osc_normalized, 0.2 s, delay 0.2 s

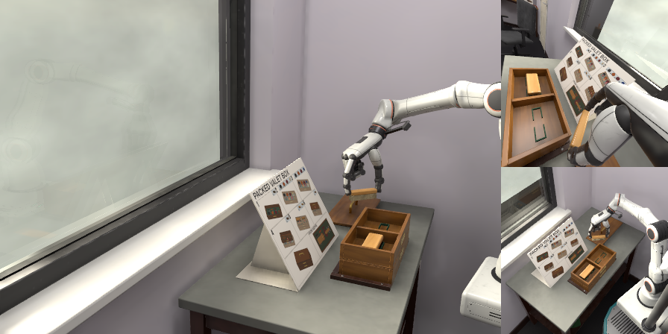R 574 6 169, -18 14 -97, 56 83 1, 65, tips 21 8 177, 21 123 178, 9 64 89, -14 60 80, -31 60 72. Base. Camera -90 1534 703, 58 -77 -27, -80 -60 1

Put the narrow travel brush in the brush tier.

[-0.126, 0.083, -0.016, -0.007, 0.013, 0.234, 0.27, 0.000, 0.000, 0.000, 0.000, 0.000, 0.000, 0.000, 0.000, 0.000, 0.000, 0.000, 0.000, 0.000, 0.000, 0.000, 0.000, 0.000, 0.000]
